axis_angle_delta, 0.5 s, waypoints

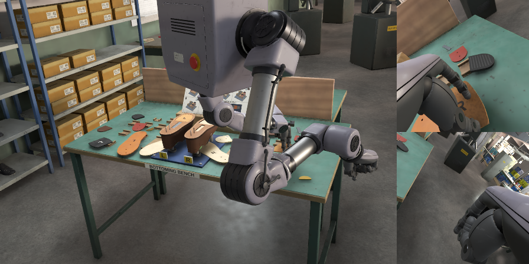R 307 -290 221, 16 0 -99, 97 19 16, 0, tips 21 45 81, 20 47 125, 5 43 75, -11 40 66, -27 37 60. L 548 235 60, 8 -10 -99, -87 -50 -2, 53, tips 15 -5 124, 21 -52 124, 5 -93 125, -12 -42 59, -27 -39 53. Base. Camera -599 -882 837, 48 78 -40, 84 -54 -7

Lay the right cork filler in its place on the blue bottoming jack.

right position: 0.0 0.0 0.0; thumb: 0.0 0.0 0.1; index: 0.0 0.0 0.0; middle: 0.0 0.0 0.0; ring: 0.0 0.0 0.0; little: 0.0 0.0 0.0
left position: -1.5 3.3 1.2; rotation: -0.54 -0.84 0.06 0.6; gripper: 3.8; thumb: 0.0 -0.7 0.1; index: 0.0 -0.1 0.1; middle: 0.0 0.5 0.0; ring: 0.0 0.0 0.0; little: 0.0 0.0 0.0
base: 0.0 0.0 0.0
